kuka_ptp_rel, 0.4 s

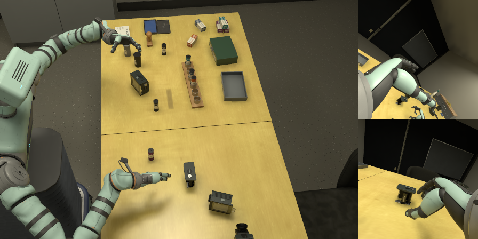R joints 52 58 -44 117 28 -67 117, 610 -157 850, 45 42 -79, 89 -28 36, 32, tips 12 9 105, 13 70 106, 5 37 63. L joints 32 68 13 117 123 -38 82, 511 232 1161, 4 -99 16, -100 -3 3, 81, tips 13 10 103, 18 -89 104, 3 -89 105. Torso joints 151. Camera 565 -933 2258, 8 59 -80, 99 -11 2

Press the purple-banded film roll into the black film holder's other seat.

R: PTP_REL {A1 6.83, A2 -1.39, A3 -7.81, A4 7.02, A5 1.32, A6 -11.29, A7 -12.37}
R: GRIP(32.1)
